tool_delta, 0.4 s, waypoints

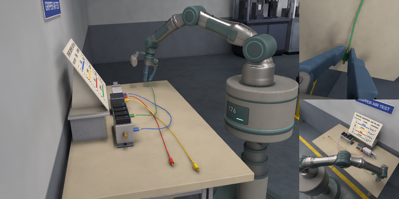R -48 508 1827, -19 98 -8, -91 -21 -35, 12. Base. Camera 554, -1 33 94, 100 4 0

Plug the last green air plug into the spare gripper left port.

R584540480501507468488 B500500500
